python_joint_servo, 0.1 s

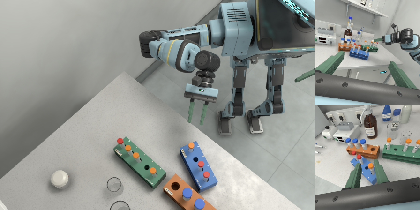R joints 32 85 28 137 -124 83 60, 473 -438 215, 83 -24 -50, -29 -96 -2, 31. L joints 83 14 -32 136 -124 67 21, 415 -47 259, 34 -93 -10, -93 -35 6, 110. Torso joints 353. Camera 919 -547 1175, -47 -2 -88, 4 100 -4
right.servo_j([0.567, 1.489, 0.483, 2.399, -2.160, 1.449, 1.042])
right.gripper.move(0.031)
left.servo_j([1.443, 0.247, -0.559, 2.365, -2.169, 1.177, 0.372])
left.gripper.move(0.110)
torso.move(0.353)

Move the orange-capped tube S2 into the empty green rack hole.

right.servo_j([0.487, 1.601, 0.366, 2.351, -2.236, 1.352, 1.179])
